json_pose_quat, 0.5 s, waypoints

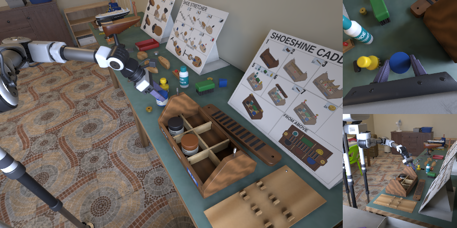R 708 35 48, 51 -29 -81, -50 -87 -1, 53. Base. Camera 369 -539 514, 41 63 -66, 79 -61 -9
{"arm": {"position": [0.708, 0.035, 0.048], "rotation": [0.077, 0.919, -0.247, 0.297], "gripper": 0.053}, "base": [0.000, 0.000, 0.000]}

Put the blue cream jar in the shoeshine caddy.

{"arm": {"position": [0.705, 0.025, 0.148], "rotation": [0.080, 0.916, -0.258, 0.297], "gripper": 0.043}}
